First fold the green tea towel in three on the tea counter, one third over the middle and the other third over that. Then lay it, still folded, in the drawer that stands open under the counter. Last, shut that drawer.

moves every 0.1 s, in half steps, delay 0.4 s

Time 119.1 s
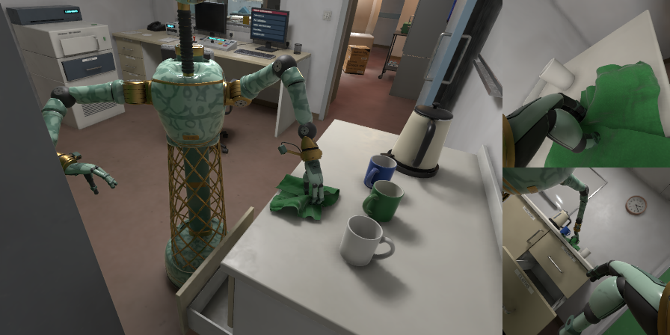C534 R391646428554583484579444476081t513489603i518589604m504589605e346594483 L552638419500600501466499594022t513476603i517442604m504440605e529557477

R506500501
Lm500501501
R504498502
hold
hold
L502506506
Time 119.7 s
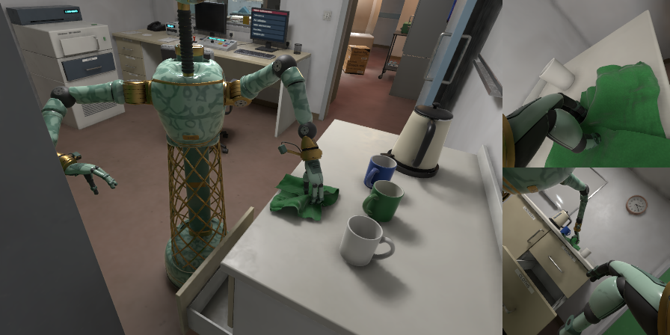C534 R392646428554583484579444476081t513489603i518589604m504589605e347594483 L552638419500600501466499594023t513477604i517442605m504441605e529557477

L500506507
L498506508500502500500t499509501i500493500m500493500
L498506508t499506501i500497500m500496500
L500506507t500514500i500489500m500488500
L501506509t500508500i500496500m500496500
L501506509500502500500t500517500i500488500m500488500
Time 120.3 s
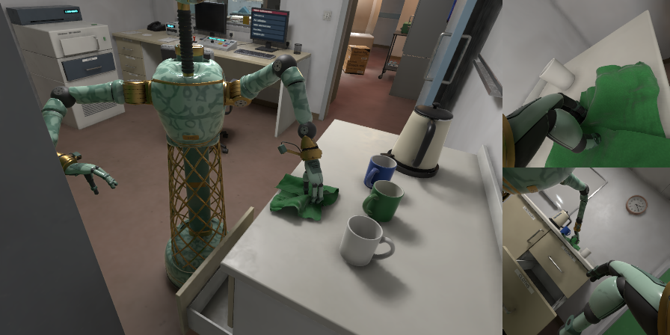C534 R392646428554583484579444476081t513489603i518589604m504589605e347594483 L552638419500600500466500594023t513478604i517441605m504442605e529557477

L500506507t500520499i501485499m499485499
Lt500520499i501484499m499484499
Lt501515498m500488499
Li500501500
Lt500493501i499507501m500502501
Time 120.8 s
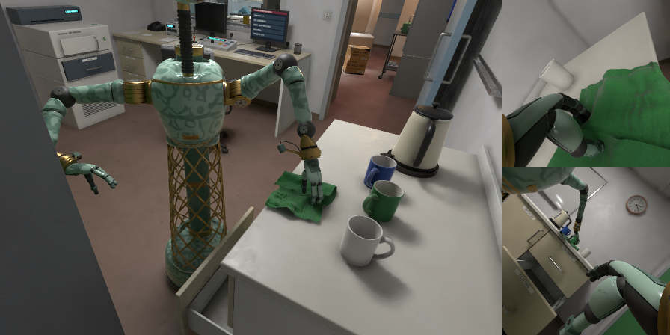C534 R392646428554583484579444476081t513489603i518589604m504589605e347594483 L551638420500600500467500594049t513491604i517429606m504430605e530556478

Lt500480502i499513501m500508501
Lt501472501i499516501m500512501
Lt501476500
Lt501483499i500508500m500507500
Lt501489498i500507498m500509499
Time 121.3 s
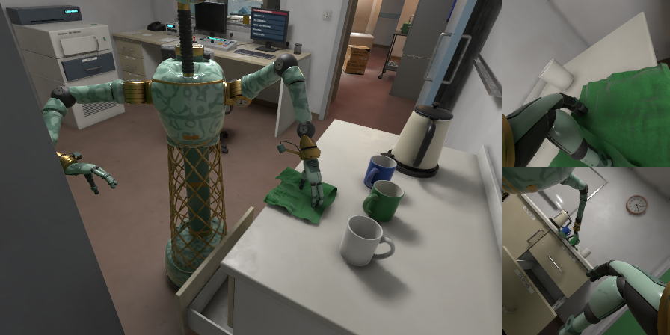C534 R392646428554583484579444476081t513489603i518589604m504589605e347594482 L551638420501600500467500594067t512501604i518423605m503421605e530556479

Lt500494498i500507498m500509499
Lt500498500i500504500m500507500
Lt500501500
Lt500502501
Lm500502500
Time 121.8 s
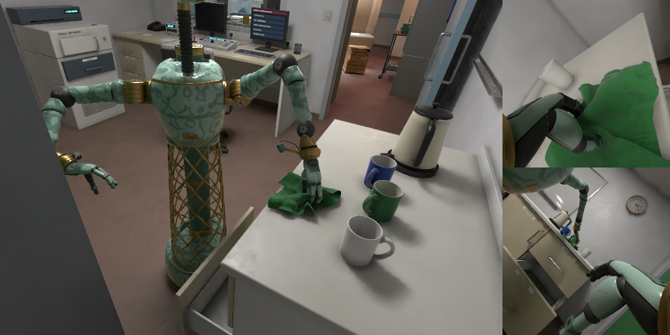C534 R392646428554583484579444476081t513489603i518589604m504589605e347594482 L551638420500600501467500594028t513478603i517439604m503436604e530556478

L502504503
L499494506m500502500
L497482507
L495468508
L492460510i501501500
L489456509t500505500i501497500m500496500
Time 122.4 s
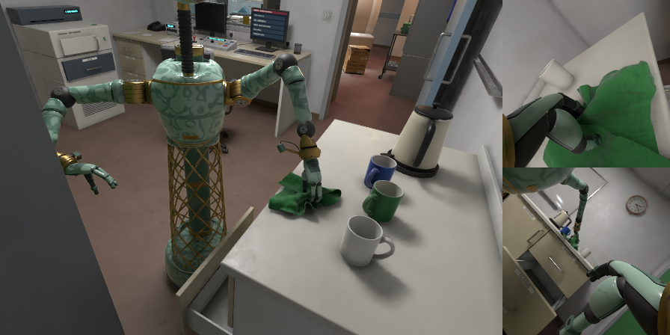C534 R392646428554583484579444476081t513489603i518589604m504589605e347594482 L551638420500600500467500594026t513479604i517441605m503440605e530556479

L488458508t500513500i500488500m500488500
L493466507t500517500i500483500m500483500
L496476505
L499488503t500508500
hold
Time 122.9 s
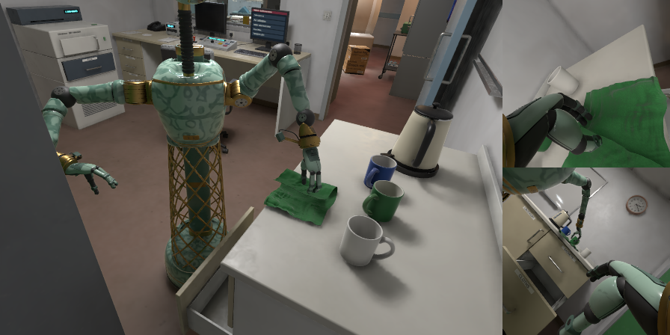C534 R392646428554583484579444476081t513489603i518589604m504589605e346594483 L549628422500600500467500594031t513482604i518439605m503439605e525550481

L502500503
hold
hold
L499500503
hold
R502494503 L501502502
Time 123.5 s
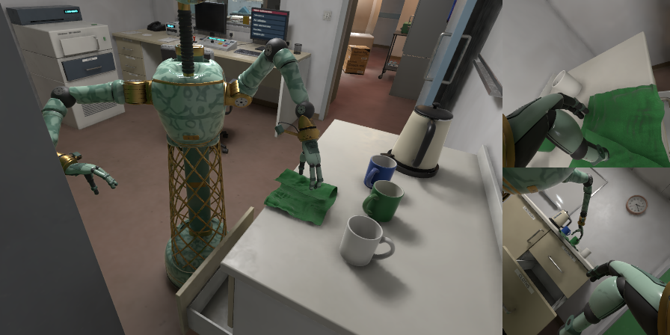C534 R392646428554583484579444476081t513489603i518589604m504589605e347594483 L548623422500600500467500594062t513498604i518423605m503424605e521547483

R502488503e501490494 Le501498487
R501484502e502482492 Le504492488
R501480502e502478492 Le511492491
R502476503e501476494 Le515492490
R502472503e501470494 Le517490489
R502468503e503466493 Le519488488
R501464502e501464494 L499502503e520488487
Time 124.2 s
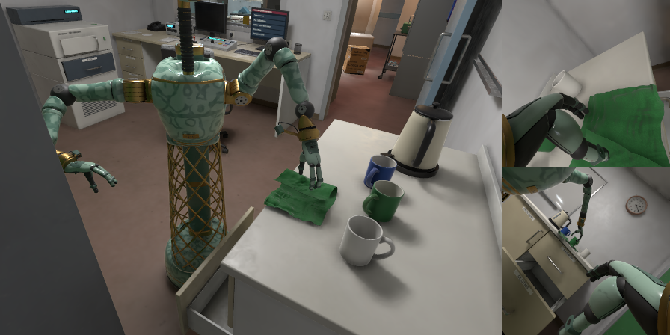C534 R392643428554583484579444476081t513489603i518589604m504589605e346591483 L548623422500600500467500594062t513498604i518423605m503424605e522545482

R499462503e501462494 Le523488488
R499460503e501458494 Le523490488
R502458503e501458494 Le521490489
R502456503e501460494 Le519492488
R502458503e501460497 Le519492488
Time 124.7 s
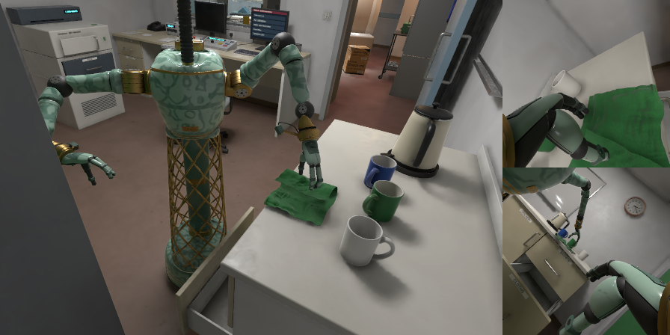C534 R392634428554583484579444476081t513489603i518589604m504589605e346581483 L548623422500600500467500594062t513498604i518423605m503424605e528541480

R501458502e501460494 Le519494488
R499458503e501460494 Le517494489
R501458502e501460494 Le517496489
R502460503e501460494 Le515496490
R500464504e502460492 Le512496490
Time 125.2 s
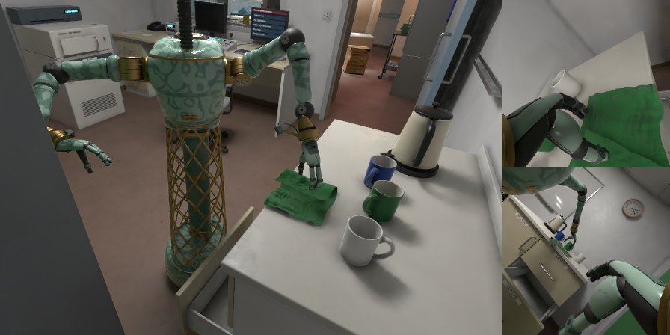C534 R392623428554583484579444476081t513489603i518589604m504589605e346570483 L548624422500600501467500594062t513498604i518423605m503424605e534538478

R499468503e502460489 Le511496491
R501470502e502464489 Le509498492
R501474502e502472492 Le506498491
R500480504e501480494 L502498503e503498493
R500484504e501484494 Le501498494
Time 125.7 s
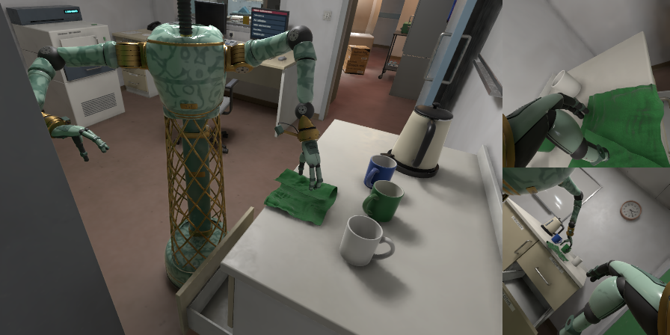C534 R392613428554583484579444476081t513489603i518589604m504589605e346562483 L548624422500600501467500594062t513498604i518423605m503424605e537536477

R499488503e501488494 L499498503
R501492502
hold
hold
hold
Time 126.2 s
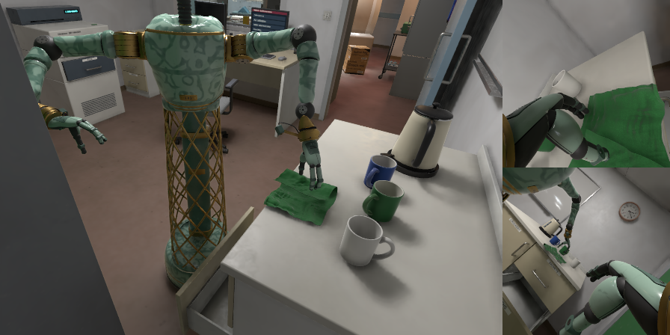C534 R392607428554583484579444476081t513489603i518589604m504589605e346554483 L548624422500600500467500594062t513498604i518423605m503424605e540535476

L495500508496496498500
L489502516493490493500
L482504524488484489500
L476506530484480486500e515522512
L473508532481478486500
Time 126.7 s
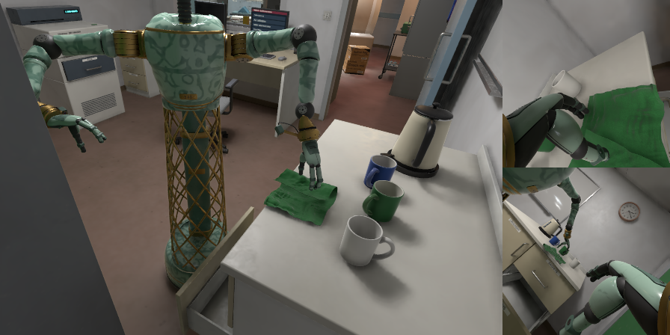C534 R392606427554583484579444476081t513489603i518589604m504589605e346554483 L548624423501600499466501594062t513498604i518423605m503424605e540535477

R500500504 L474508533481476486500
L474506531481476486500
L474506531482476483500
L474508531482476483500
L474508531480476484500
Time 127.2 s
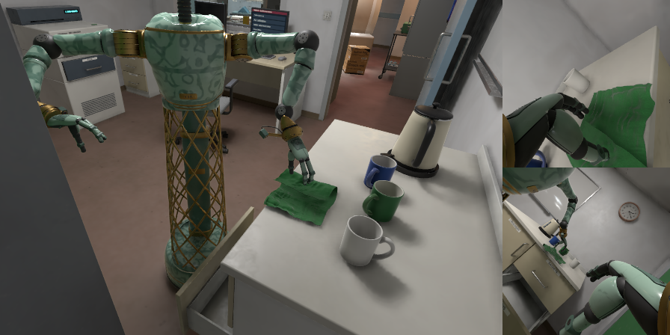C534 R392606428554583484579444476081t513489603i518589604m504589605e346554483 L542625430515598486450520584062t513498604i518423605m503424605e543541479

L474508531480476484500
L474508531480476484500
L474508531480476484500
L473512532483476485500e454560473
L474514531484478486500e414536448
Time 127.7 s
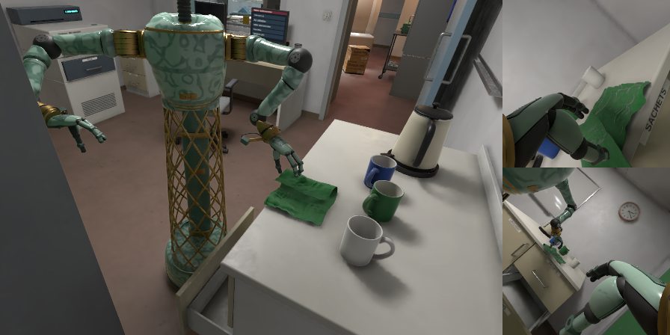C534 R392606428554583484579444476081t513489603i518589604m504589605e346554483 L535627437534591475437542565062t513498604i518423605m503424605e537554469

L481512526483480485500t500499500i500501500e388520441
L489522516482484479500e397538466
L493542512482490476500m500501500e416564495
L495546508486496478500e435562510
L500536504490498485500e455546515
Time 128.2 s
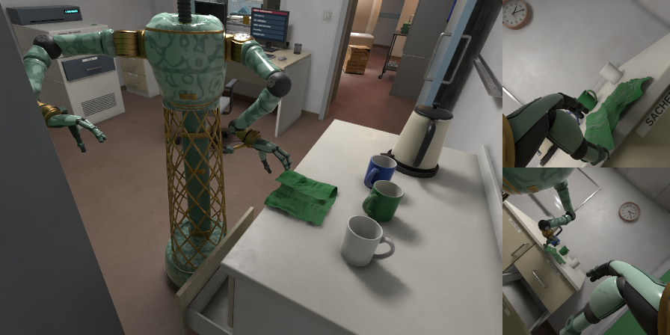C534 R392606428554583484579444476081t513489603i518589604m504589605e346554483 L528630445553579469433561542062t513498604i518424605m503424605e517567457

L502522503495500492500e472526511
hold
hold
hold
hold
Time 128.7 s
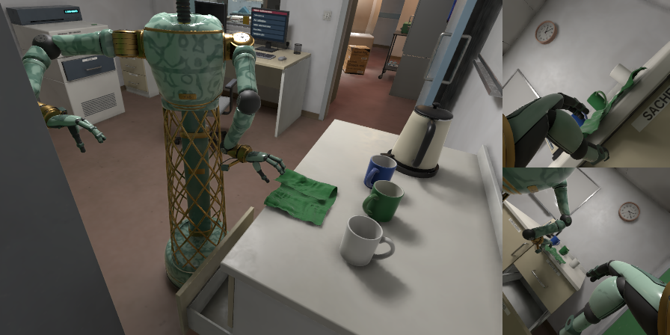C534 R392606428554583484579444476081t513489603i518589604m504589605e346554483 L527639446567565463443576531061t513498604i518424605m503424605e503580459

hold
L507500503
hold
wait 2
L511500498499500498500t500498500
L517500494498500497500t500494500i500503500m500502500e493498497
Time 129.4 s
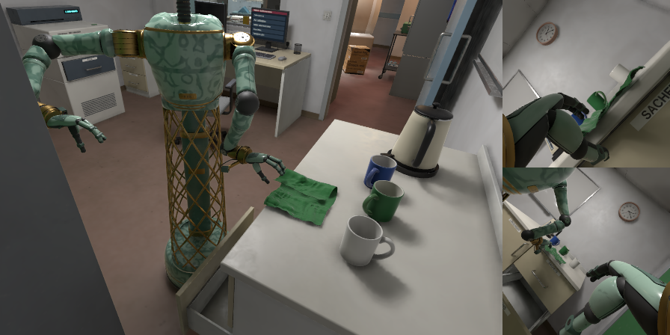C534 R392606428554583484579444476081t513489603i518589604m504589605e346554483 L527639446567565463444576532061t513498604i518424605m503424605e502581459

L521498492498500497500t500496500m500503500e492496495
L521496492498500497500t500491500i500508500m500509500e495494496
L516494495t500490500i500512500m500512500e495494496
L509494499t500496500i500502500m500501500e494492494
L504496502t500499500i500502500m500502500e490494495
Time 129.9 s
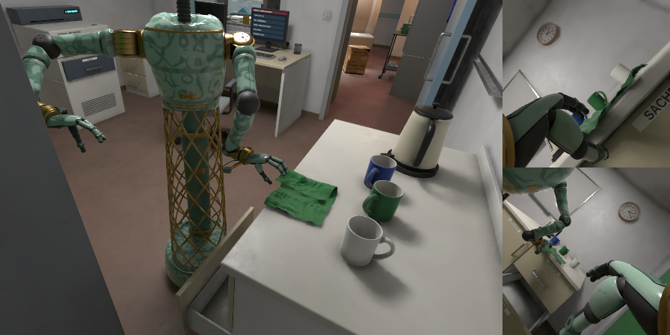C534 R392606428554583484579444476081t513489603i518589604m504589605e346554483 L529639445568563463445577531058t513496604i518425605m503425605e501581459

L499498503t500493500i500508500m500508500e489498498
L496500505t500489500i500512500m500512500e487500499
L496502505t500489500i500513500m500512500e486502500
L498504504t500489500i500506500m500511500e486502500
L499504506t500496500i500507500m500505500e486502500
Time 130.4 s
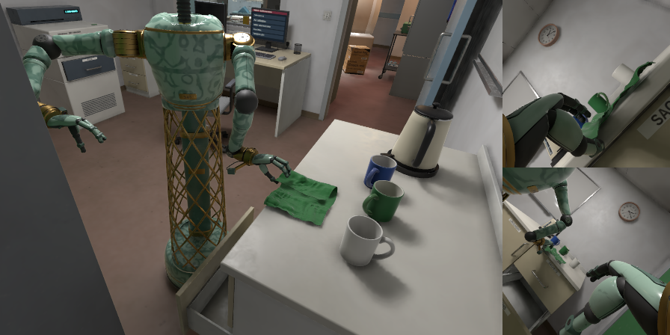C534 R392606428554583484579444476081t513489603i518589604m504589605e346554483 L533638443569562462446578530042t513487604i518433606m503432605e500579458

L499502506t500497500i500507500m500505500e487502501
L498502504t500496500i500507500m500505500e488500500
Lt500495500i500507499m500505500
Lt500495500i500507499m500505500
Lt500495500i500506499m500505500
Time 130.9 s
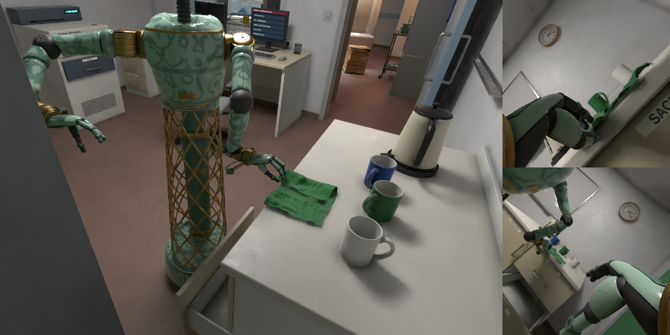C534 R392606428554583484579444476081t513489603i518589604m504589605e346554483 L531639444569562462446579530012t513474605i518448606m503449605e496580458

Lt500495500i500505499m500505500
Lt500494500i500505499m500506500
Lt500492499m500506499
Lt500491498
Lt501490497i499505498
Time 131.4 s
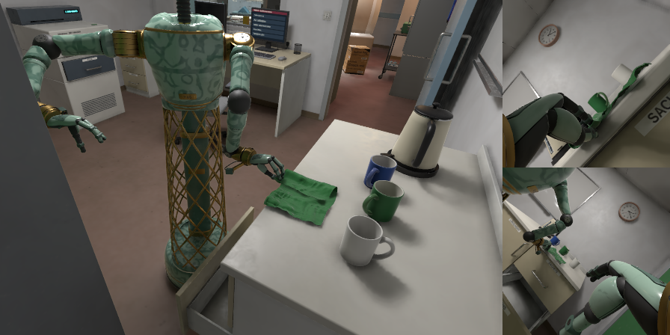C534 R392606428554583484579444476081t513489603i518589604m504589605e346554483 L531639444569562462446578530000t513469605i518457606m503455606e495580458

L501498502t501486496i498507497m501505497
L502492499502498503500t502482494i498509496m501506497
L501484494503498508500i498509496e492470484
L502478492504498509500e488462481
L504478491505496508500e492460484
L504482488505494508500
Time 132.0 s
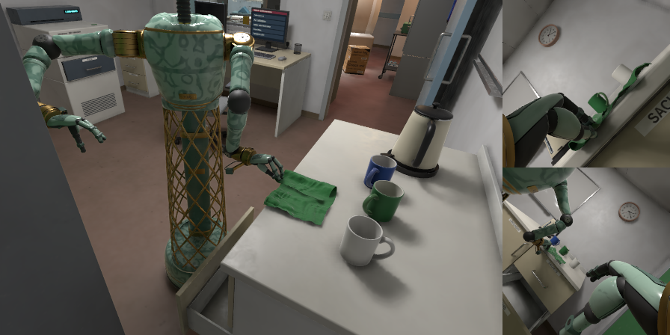C534 R392606428554583484579444476081t513489603i518589604m504589605e346554483 L531639444569562462446578530000t512468606i518459605m503459606e495579458

L506488484503494508500
L509494480503494508500
L509498480504494507500
L509500480503492505500
L506500480502492506500
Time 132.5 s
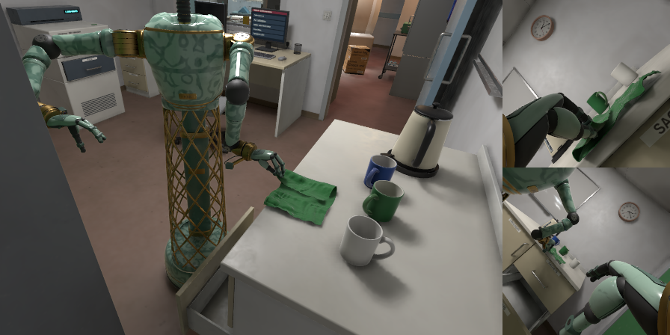C534 R392606428554583484579444476081t513489603i518589604m504589605e346554483 L531634441565569467439573532000t511467606i517459605m503459606e494570453

L507498481502494506500
L506498484502496506500
L505498492
hold
R502498503 L501500502
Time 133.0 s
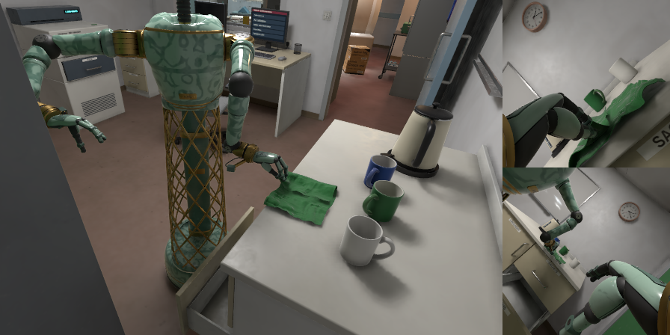C534 R392606428554583484579444476081t513489603i518589604m504589605e346554483 L533633435562574474432568529000t511467606i517459605m503459606e496564452

hold
Lt503484495
L504500502t502489496i500505498m500502498
L506500501t502494498i501501499m500499498
L499498503t502507499i501488501m500490499
L490496506499502498500t501502499i500493500m501496499
L480496510497502495500t501509499i499489500m501489500
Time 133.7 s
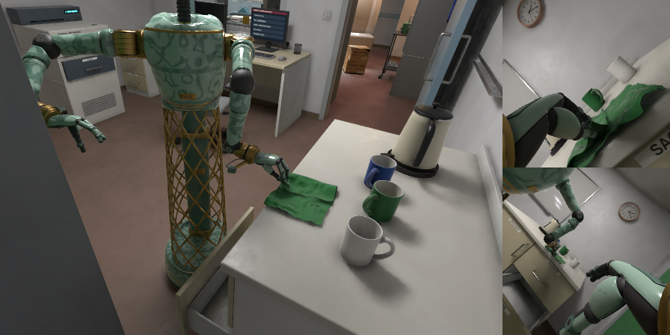C534 R392606428554583484579444476081t513489603i518589604m504589605e346554483 L533633433561575476430566529000t511467606i517458605m503459606e497563452

L477498512498502494500t500502500i500498500m500497500
L476498511500504496500t500510500i500491500m500490500
L480498510498504497500t500512500i500489500m500488500
L490500506
hold
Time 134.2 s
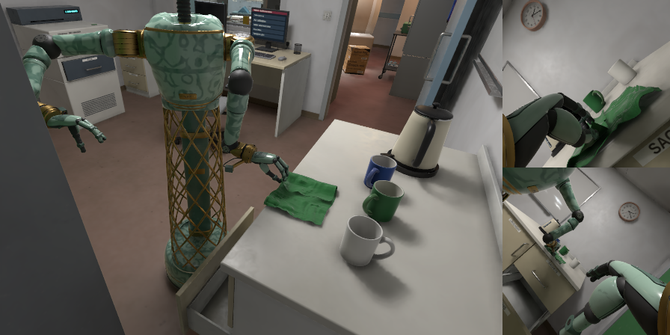C534 R392606428554583484579444476081t513489603i518589604m504589605e346554483 L530632434563573474433568529012t513473604i518448605m504449605e495564452

L502500503t500503500
Lm500499500
L500500500t500503500i500497500m500497500
L490504492t500504500i500496500m500496500
L481510481499504498500
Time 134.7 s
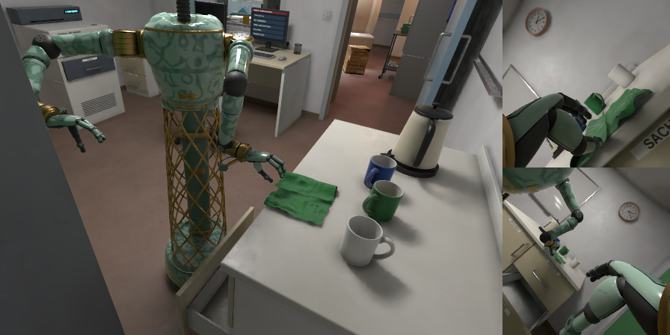C534 R392606427554583484579444476081t513489603i518589604m504589605e346554483 L527632435563572472434569529034t513484604i518437606m504437605e493565452

L468516466498506497500t500510500i500491500m500491500
L463520453497508495500t500503500i500497500m500497500
L468524447497508495500t500510500i500490500m500490500
L482526445498508497500t500503500i500497500m500497500
L493528448498506497500t500511500i500489500m500489500
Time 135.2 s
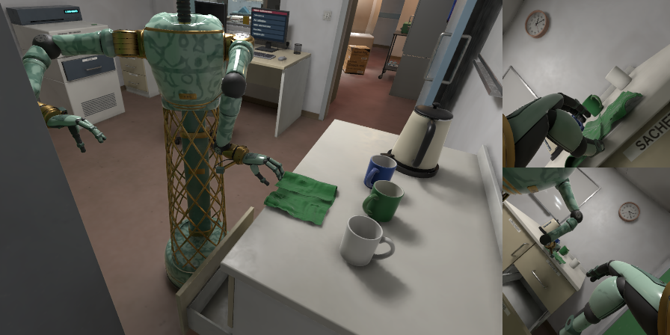C534 R392606428554583484579444476081t513489603i518589604m504589605e346554483 L523633431564571471436570530043t512488605i518433606m504433605e491566452

L498528456498504497500t500505500i500496500m500496500
L503526475497504499500t501509500i500491500m500491500
L505526490
L508526497
L507520503
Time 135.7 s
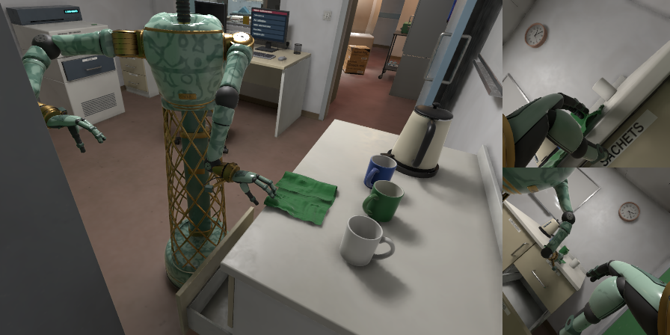C534 R392606427554583484579444476081t513489603i518589604m504589605e346554483 L517640416565567466441574532067t512500605i518420606m503421606e486577457

L495510508
L484500512
L480498517
L481498515t500499500i500503501m500503500
L494494509500500500500t500495501i500504501m500501500
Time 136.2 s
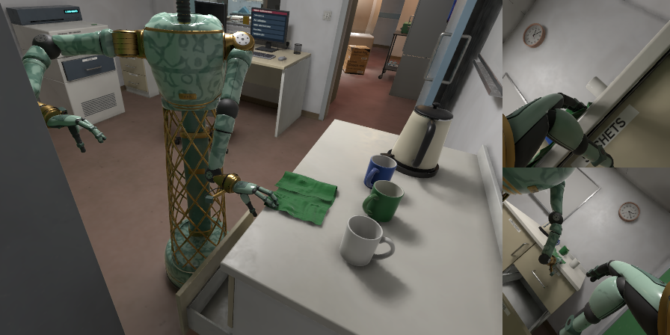C534 R392606428554583484579444476081t513489603i518589604m504589605e346554483 L518647413565567465441574532080t513506605i518414605m503414605e486590467

L507490503499500498500t500497500i500505500m500503500
L513486499t499498500i500502500m500501500
L513484499499500498500t499494501i500503501m500502500
L514486500t500501500i500501500m500501500
L513486499499500498500t500497500i500504500m500502500
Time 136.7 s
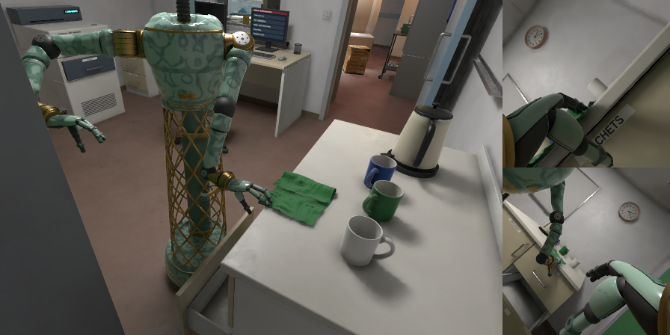C534 R392606427554583484579444476081t513489603i518589604m504589605e346554483 L513646415565567464442574532076t513504605i518416606m503414605e484589466

L512484500498500497500t500501499i500500499m500503500
L510486501i500500499m500501500
Lt500498500i500502500m500502500
L504498502t500499500i500502500m500503500
Lt500497500i500503500m500502500
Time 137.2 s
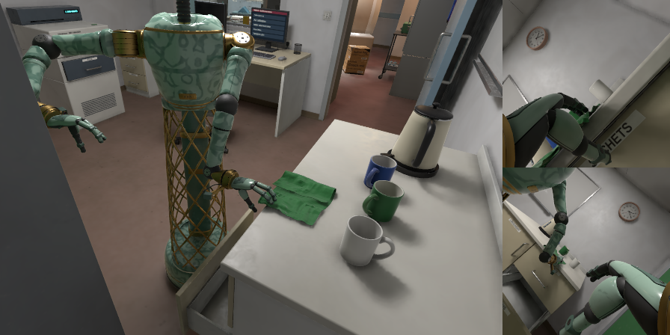C534 R392606427554583484579444476081t513489603i518589604m504589605e346554483 L517643414566565464443576532069t513500605i518420606m504417605e486585462

Lt500500499i500501500m500502500
Lt500501500i500499500
hold
hold
L502496506
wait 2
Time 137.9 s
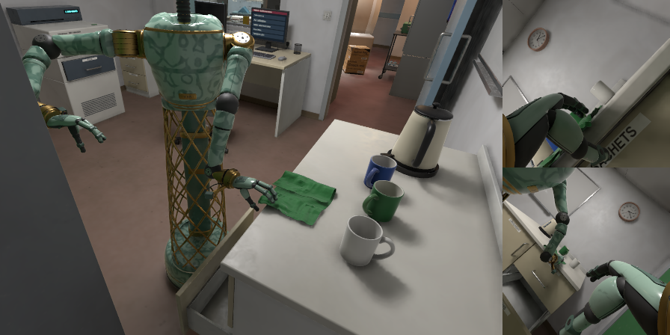C534 R392606427554583484579444476081t513489603i518589604m504589605e346554483 L518642413567565463444576531067t513500605i518421605m504421605e486584461

hold
L504498502499506498500t500499500i500502500m500501500
L504496502497512495500t500495500i500504500m500502500
L507496503493520493500t500496500i500505500m500505500
L508494502491524489500t500496500i500505500m500505500
L508494502491524489500t500496500i500504500m500505500
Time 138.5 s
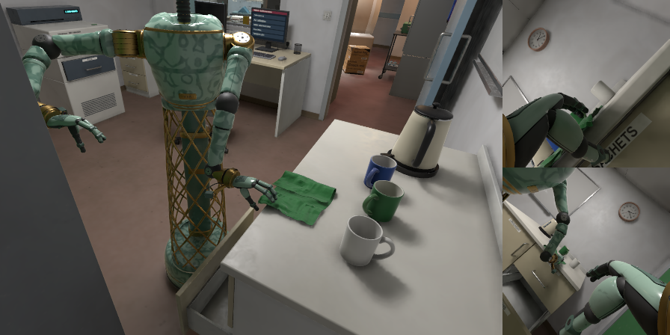C534 R392606427554583484579444476081t513489603i518589604m504589605e346554483 L518641414567564463444577532067t513500605i518421605m504421605e486583461

L507494503494522490500i500505500m500505500
L505490504496516493500t500497500i500505500m500505500
L505484504t500493500i500505500m500508500
L500486504499502498500t500490500i500505500m500505500
L499490506t500490500i500505500m500508500
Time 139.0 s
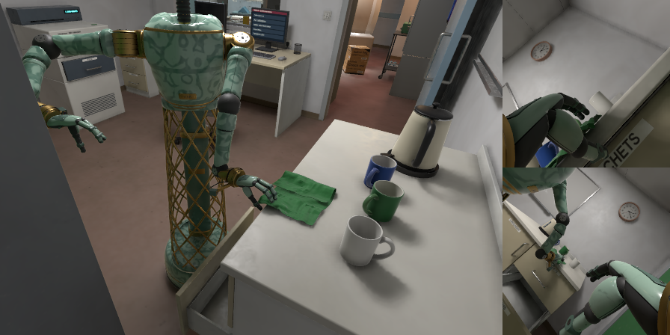C534 R392606428554583484579444476081t513489603i518589604m504589605e346554483 L519640413563557447456582536056t513495605i518428605m504426605e488584461

L499496506t500491500i500505500m500505500
L499502506t500494500i500508500m500508500
L497504507i500505500
L497502507t500492500i500508500m500508500
L498502508t500495500i500505500
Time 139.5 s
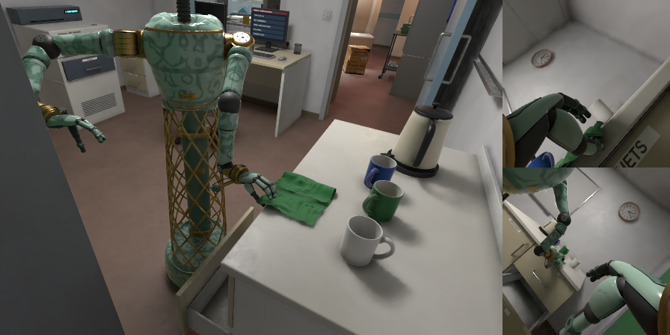C534 R392606427554583484579444476081t513489603i518589604m504589605e346554483 L519637413561553441462585537038t513485605i518435605m504435605e488582460

L500504507t500495500i500505500m500505500
L499504506t500495500i500505500m500506500
L499502506t500494500i500505500m500505500
Lt500494500i500506500m500506500
L500500504t500494500i500506500m500506500
